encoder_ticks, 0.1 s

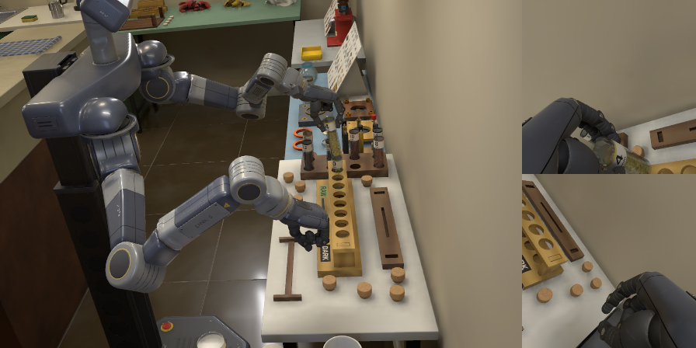R joints 68 64 -51 88 71 -88 -19, 511 -381 217, 0 0 -100, 91 40 0, 0, tips 17 47 121, 21 73 125, 5 33 83, -10 40 66, -21 39 59. L joints 16 67 -53 94 16 -108 59, 578 109 259, 16 5 -99, -93 -33 -17, 25, tips 14 -26 124, 24 -65 126, 6 -66 125, -10 -42 56, -22 -42 51. Torso joints 592. Base. Camera 553 -1297 929, -11 86 -50, 99 7 -11
2819,2779,1466,3052,2852,1042,1834,0,17,47,121,21,73,125,5,33,83,-10,40,66,-21,39,59,2227,2813,1441,3120,2227,817,2715,25,14,-26,124,24,-65,126,6,-66,125,-10,-42,56,-22,-42,51,592,0,0,2048

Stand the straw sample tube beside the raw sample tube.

2818,2779,1466,3052,2851,1042,1834,0,15,48,121,21,73,125,5,33,82,-10,41,66,-21,39,59,2227,2753,1392,3141,2169,847,2750,10,15,-38,121,23,-58,124,6,-61,123,-11,-43,56,-21,-41,51,592,0,0,2048
